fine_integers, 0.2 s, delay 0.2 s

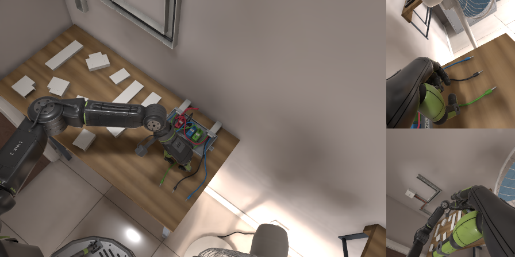R 307 -169 384, -11 99 -1, 99 11 -1, 96, tips 15 -12 123, 21 106 124, 4 106 125, -13 107 122, -28 104 102. L 548 131 57, -9 -4 -100, -41 91 0, 8, tips 17 -31 107, 18 -64 108, 6 -43 74, -10 -40 66, -21 -39 59. Base. Camera 321 -88 1043, 33 27 -90, 80 -59 11
30699,-16888,38423,-11419,-12612,-11091,9600,1494,-1204,12306,2111,10565,12424,395,10632,12532,-1255,10668,12163,-2815,10436,10223,54831,13129,5676,6349,-29805,382,767,1744,-3072,10668,1765,-6351,10824,608,-4328,7420,-1015,-3996,6623,-2122,-3928,5946,0,0,0

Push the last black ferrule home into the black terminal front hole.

30683,-16922,38390,-11415,-12622,-11101,9600,1492,-1200,12307,2112,10562,12425,393,10631,12533,-1256,10666,12164,-2816,10434,10224,51290,8648,2019,5896,-28690,242,825,1755,-2980,10674,1757,-6317,10818,603,-4342,7478,-1020,-3995,6632,-2160,-3940,5879,-7,2,-1
